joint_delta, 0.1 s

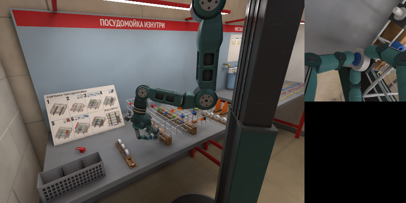R joints -7 -9 111 12 -88 141, 306 15 78, -26 -27 -93, -64 -67 37, 25, tips 0 -11 148, 22 13 152, -23 13 152. Torso joints 826. Base. Camera 105 633 505, 26 -90 -34, -96 -27 -4

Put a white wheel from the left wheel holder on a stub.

R450555427434443547484t500494502i490494496m511494496 B500500500
